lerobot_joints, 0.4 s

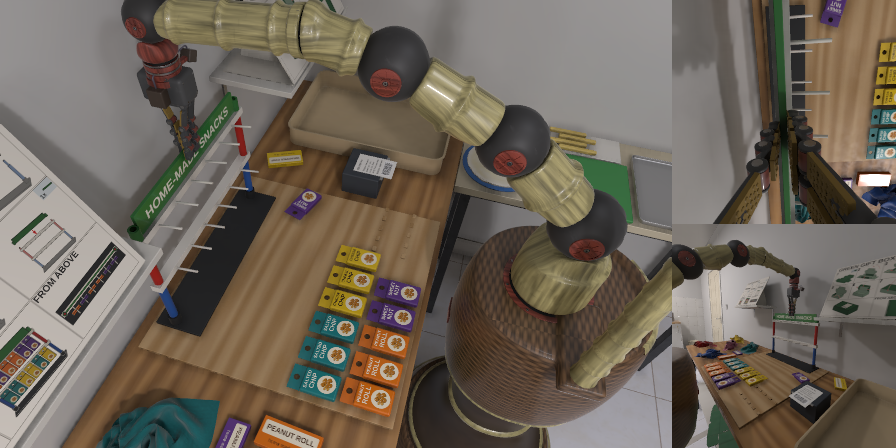R joints 0 49 5 40 0 86 -89, 823 -5 1158, -2 0 -100, -100 2 2, 7. Torso joints 255. Base. Camera 321 667 1832, 16 -63 -76, -96 -28 2
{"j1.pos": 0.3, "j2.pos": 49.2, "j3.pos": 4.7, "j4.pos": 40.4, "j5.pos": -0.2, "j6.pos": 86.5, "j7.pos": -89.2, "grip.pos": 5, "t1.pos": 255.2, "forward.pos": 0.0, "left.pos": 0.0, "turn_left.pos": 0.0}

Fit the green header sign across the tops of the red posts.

{"j1.pos": 0.4, "j2.pos": 55.2, "j3.pos": 1.3, "j4.pos": 33.8, "j5.pos": -0.2, "j6.pos": 92.6, "j7.pos": -89.2, "grip.pos": 0, "t1.pos": 255.3, "forward.pos": 0.1, "left.pos": 0.0, "turn_left.pos": 0.0}
